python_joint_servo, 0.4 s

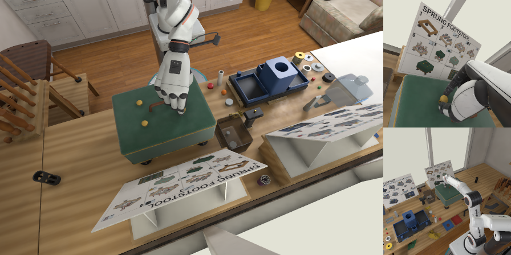R joints 8 21 92 -41 34 35, 762 -141 256, 10 -6 -99, 86 -49 12, 8, tips 21 46 176, 22 86 178, 9 64 92, -15 60 82, -31 59 74. Torso joints 515. Base. Camera 1123 -218 798, -44 13 -89, 33 94 -2
arm.servo_j([0.140, 0.361, 1.605, -0.707, 0.599, 0.618])
arm.gripper.move(0.008)
arm.move_thumb(0.021, 0.046, 0.176)
arm.move_index(0.022, 0.086, 0.178)
arm.move_middle(0.009, 0.064, 0.092)
arm.move_ring(-0.015, 0.060, 0.082)
arm.move_little(-0.031, 0.059, 0.074)
torso.move(0.515)
base.move(0.000, 0.000, 0.000)

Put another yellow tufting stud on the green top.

arm.servo_j([0.140, 0.368, 1.610, -0.716, 0.588, 0.635])
arm.gripper.move(0.000)
arm.move_thumb(0.022, 0.051, 0.175)
arm.move_index(0.023, 0.082, 0.176)
arm.move_ring(-0.015, 0.060, 0.081)
arm.move_little(-0.030, 0.059, 0.074)
